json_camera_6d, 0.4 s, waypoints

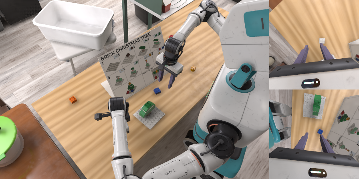R 163 -38 1073, -1 58 81, -72 -57 40, 54. L -65 210 979, 1 58 82, -33 -77 55, 54. Base. Camera 1001, 0 -58 -82
{"right": {"position": [0.163, -0.038, 1.073], "rotation": [-0.696, 0.581, -0.422, -0.718, -0.571, 0.398], "gripper": 0.054}, "left": {"position": [-0.065, 0.210, 0.979], "rotation": [-0.943, 0.275, -0.189, -0.333, -0.768, 0.547], "gripper": 0.054}, "base": [0.000, 0.000, 0.000]}

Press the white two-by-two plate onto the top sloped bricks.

{"right": {"position": [0.232, -0.097, 1.124], "rotation": [-0.696, 0.586, -0.415, -0.718, -0.568, 0.402], "gripper": 0.054}, "left": {"position": [-0.082, 0.192, 1.027], "rotation": [-0.985, 0.145, -0.097, -0.175, -0.805, 0.567], "gripper": 0.054}, "base": [0.000, 0.000, 0.000]}
